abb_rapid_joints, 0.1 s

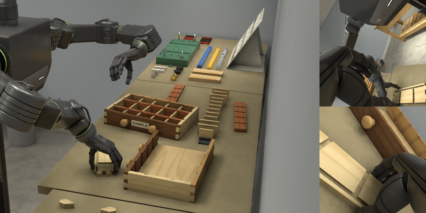R joints 92 44 -124 135 26 -63 94, 400 -95 12, 0 0 -100, 94 34 0, 55, tips 13 5 104, 17 72 105, 3 73 105, -11 73 102, -23 77 91. L joints 67 69 -63 116 144 -72 -95, 371 152 208, 7 -53 -84, 61 69 -39, 44, tips 13 -11 105, 18 -68 105, 3 -68 105, -11 -68 102, -23 -70 92. Torso joints 722. Base. Camera 830 -1276 720, -20 90 -38, 97 24 4
T_ROB_R: MoveAbsJ [92.1,43.6,-123.6,134.9,26.1,-63.1,93.7], vmax, fine, tool0;
T_ROB_R: g_MoveTo 55.1;
T_ROB_R: Set_thumb [12.8,4.8,104.4];
T_ROB_R: Set_index [17.3,72.4,105.3];
T_ROB_R: Set_middle [3.3,72.5,105.5];
T_ROB_R: Set_ring [-10.7,73.1,102.4];
T_ROB_R: Set_little [-23.1,77.0,91.0];
T_ROB_L: MoveAbsJ [67.3,69.0,-62.6,116.0,144.1,-72.5,-95.0], vmax, fine, tool0;
T_ROB_L: g_MoveTo 44.2;
T_ROB_L: Set_thumb [12.7,-11.0,104.6];
T_ROB_L: Set_index [17.8,-67.5,105.2];
T_ROB_L: Set_middle [3.5,-67.9,105.4];
T_ROB_L: Set_ring [-10.6,-68.2,102.3];
T_ROB_L: Set_little [-22.8,-69.9,91.8];
Set_torso [722.4];
Set_base [0.0,0.0,0.0];

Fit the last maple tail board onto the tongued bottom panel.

T_ROB_R: g_MoveTo 38.0;
T_ROB_R: Set_thumb [14.8,38.8,97.4];
T_ROB_R: Set_index [17.3,56.0,103.3];
T_ROB_R: Set_middle [3.3,64.1,104.0];
T_ROB_R: Set_ring [-10.7,68.2,102.4];
T_ROB_R: Set_little [-23.1,69.4,91.8];
T_ROB_L: Set_thumb [12.3,-10.8,104.7];
T_ROB_L: Set_middle [3.4,-67.8,105.6];
T_ROB_L: Set_ring [-11.0,-68.1,102.2];
T_ROB_L: Set_little [-23.1,-69.7,91.5];
Set_base [0.2,0.1,0.0];
